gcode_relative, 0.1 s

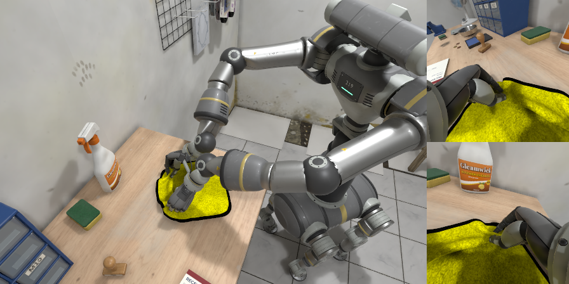R 735 -148 894, 40 21 -89, 52 -85 3, 0, tips 14 30 105, 13 47 105, 5 38 60, -8 35 52, -18 33 47. L 763 -16 906, 22 -38 -90, -80 -59 5, 0, tips 14 -31 105, 13 -47 106, 5 -37 60, -9 -35 52, -18 -33 49. Camera 804 466 1653, -26 -66 -71, -92 38 -1

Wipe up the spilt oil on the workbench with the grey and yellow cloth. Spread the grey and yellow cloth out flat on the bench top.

T1 G91 G1 X1.1 Y-0.8 Z0.1 A0.0 B0.0 C0.0 S2.1
T1 M100 (thumb) -0.5 -1.9 0.2
T1 M100 (index) 0.3 3.0 0.0
T1 M100 (ring) 0.1 0.0 1.5
T2 G91 G1 X1.7 Y1.4 Z-0.1 A0.0 B0.0 C0.0 S1.4
T2 M100 (thumb) -0.1 1.4 -0.1
T2 M100 (index) -0.6 -2.2 0.0
T2 M100 (ring) 0.1 0.1 1.5
